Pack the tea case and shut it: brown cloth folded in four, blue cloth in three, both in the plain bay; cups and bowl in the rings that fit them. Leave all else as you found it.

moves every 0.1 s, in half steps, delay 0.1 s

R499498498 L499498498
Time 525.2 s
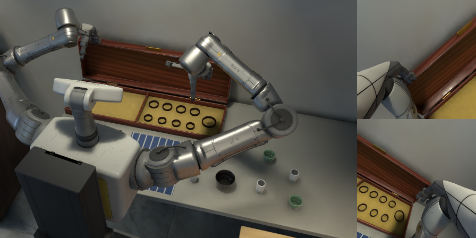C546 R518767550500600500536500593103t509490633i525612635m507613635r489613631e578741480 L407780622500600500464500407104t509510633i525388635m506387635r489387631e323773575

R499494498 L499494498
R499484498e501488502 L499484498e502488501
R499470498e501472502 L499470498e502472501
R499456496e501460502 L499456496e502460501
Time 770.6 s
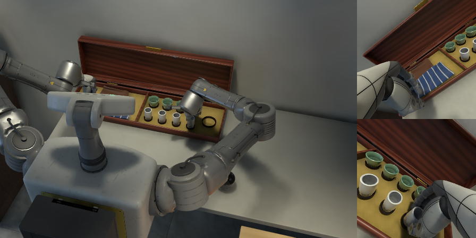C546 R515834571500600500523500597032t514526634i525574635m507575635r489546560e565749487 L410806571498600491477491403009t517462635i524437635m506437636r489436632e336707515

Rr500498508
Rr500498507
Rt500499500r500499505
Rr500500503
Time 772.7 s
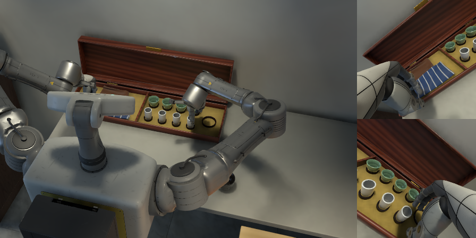C546 R518821565500600500521500598048t513519634i525583635m507583635r489543571e572740483 L410806571498600491477491403009t517462635i524437635m506437636r489436632e336707515

R526492438501492502500t498489499i500511500m500511500
R529494435500492500500t498489499i500511500m500511500
R528498433500492500500t498489500i500511500m500511500
R527498434498492501500t499492500
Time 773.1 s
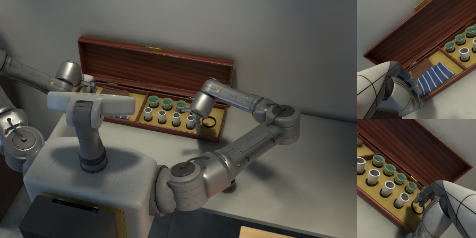C546 R524819551500600501514499599077t511504634i526598635m507598635r489543571e583737470 L411806571498600491477491403009t517462635i524437635m506437636r489436632e336707515

R527500434498490501500
R528500433500490500500
R528500433500490500500
R528500431498492501500
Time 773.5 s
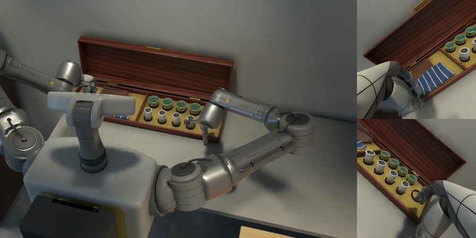C546 R529820537500600501507499600089t510498634i526604635m507603635r489543571e591734458 L411806571498600491477491403009t517462635i524437635m506437636r489436632e336707515

R528500431498492501500
R528500433498490501500
R527500434498490501500
R527498434500490500500
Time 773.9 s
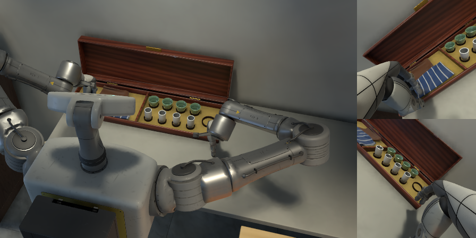C546 R535820525500600501502499600089t510498634i526604635m507603635r489543571e595731448 L411806571498600491477491403009t517462635i524437635m506437636r489436632e336707516

R527500434500490500500
R527502434498492501500
R527502434498492501500
R525504436500492500500
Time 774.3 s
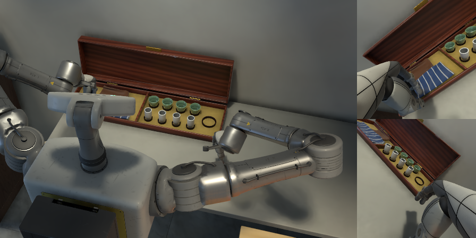C546 R541820509500600500494500600089t510498634i526604635m507603635r489543571e600726430 L411805571498600491477491403009t517462635i524437635m506437636r489436632e336707516

R523508443500494500500
R519512453499496498500
R515512464498496501500
R509508474
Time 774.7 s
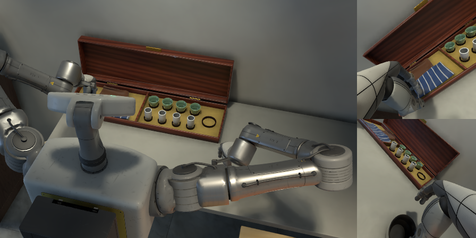C546 R546822499500600501490499599089t510498634i526604635m507603635r489543571e601724422 L411805571498600491477491403009t517462635i524437635m506437636r489436632e336707516

R504504486
hold
hold
hold
hold
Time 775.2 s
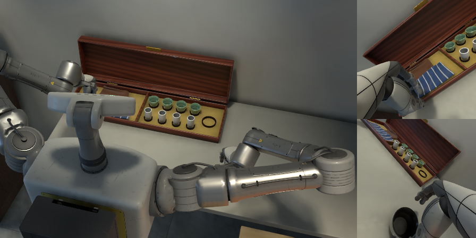C546 R547823496499600500489500599089t510498634i526604635m507603635r489543571e601723419 L411806571498600491477491403009t517462635i524437635m506437636r489436632e337707516

hold
R498498499
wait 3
R498510499
R496520499
R496532499e500516523
